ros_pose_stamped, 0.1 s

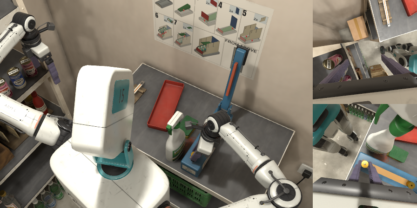R 386 -55 107, -11 22 -97, 90 43 -1, 26. L 206 589 273, 0 0 -100, 0 -100 0, 128. Camera -146 -395 1253, 43 43 -79, 67 -74 -4
right_pose: {position: {x: 0.3864, y: -0.0555, z: 0.1068}, orientation: {x: -0.528, y: -0.840, z: -0.065, w: 0.108}}
right_gripper: {position: 0.0264}
left_pose: {position: {x: 0.2060, y: 0.5887, z: 0.2725}, orientation: {x: -1.000, y: 0.000, z: 0.000, w: 0.000}}
left_gripper: {position: 0.1280}

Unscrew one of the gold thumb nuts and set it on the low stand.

right_pose: {position: {x: 0.3877, y: -0.0555, z: 0.1058}, orientation: {x: -0.297, y: -0.947, z: -0.038, w: 0.117}}
right_gripper: {position: 0.0166}
left_pose: {position: {x: 0.2058, y: 0.5892, z: 0.2723}, orientation: {x: -1.000, y: -0.001, z: 0.000, w: 0.000}}
